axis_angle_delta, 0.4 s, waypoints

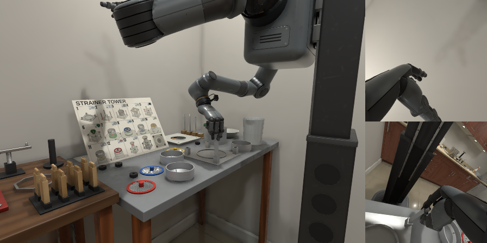R 270 28 119, -2 -3 -100, -88 48 0, 0, tips 16 34 123, 24 57 124, 6 45 63, -14 43 56. L 652 231 632, 81 59 4, -59 81 -8, 96, tips 17 13 122, 29 -106 123, 6 -107 125, -18 -107 121. Base. Camera -131 775 312, 60 -79 -15, -80 -60 0

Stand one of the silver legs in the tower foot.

right position: 0.1 0.0 0.0; gripper: 0.3; thumb: 0.0 -0.3 0.0; index: 0.0 0.2 0.0; ring: 0.0 0.0 0.0
left position: 0.1 0.0 0.0
